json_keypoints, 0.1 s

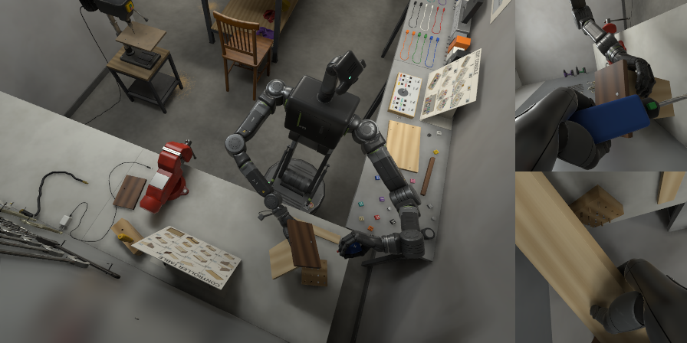R 594 191 246, 75 60 28, -25 66 -71, 8, tips 16 39 124, 20 65 125, 4 61 124, -13 57 120, -27 59 109. L 548 344 389, 79 -31 -54, 34 94 -4, 4, tips 14 -35 122, 20 -62 123, 4 -47 122, -12 -55 120, -28 -57 109. Base. Camera 799 133 1380, -35 -21 -91, -50 87 -1
{"right": {"points": [503.8, 119.2, 212.6, 597.7, 181.4, 256.5, 590.5, 199.9, 236.5], "thumb": [16.2, 39.5, 123.6], "index": [20.1, 64.5, 124.8], "middle": [4.0, 60.8, 124.3], "ring": [-12.8, 56.7, 120.1], "little": [-27.3, 58.8, 108.9]}, "left": {"points": [453.5, 380.6, 453.0, 552.0, 355.1, 388.2, 543.7, 332.1, 389.2], "thumb": [13.5, -35.3, 122.0], "index": [20.1, -62.4, 123.3], "middle": [3.9, -47.0, 121.6], "ring": [-12.2, -55.1, 120.1], "little": [-27.6, -57.1, 109.2]}, "base": [0.0, 0.0, 0.000]}

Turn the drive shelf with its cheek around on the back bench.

{"right": {"points": [509.7, 108.0, 211.4, 596.2, 178.0, 257.5, 593.1, 189.5, 241.4], "thumb": [14.9, 77.7, 100.9], "index": [19.9, 40.4, 114.8], "middle": [4.7, 47.4, 117.6], "ring": [-12.1, 51.5, 117.9], "little": [-27.4, 58.7, 108.9]}, "left": {"points": [453.2, 380.8, 453.7, 550.8, 353.2, 388.7, 544.0, 334.4, 389.5], "thumb": [15.6, -68.4, 105.5], "index": [20.4, -46.2, 118.6], "middle": [4.3, -43.7, 120.2], "ring": [-11.9, -53.3, 119.6]}}
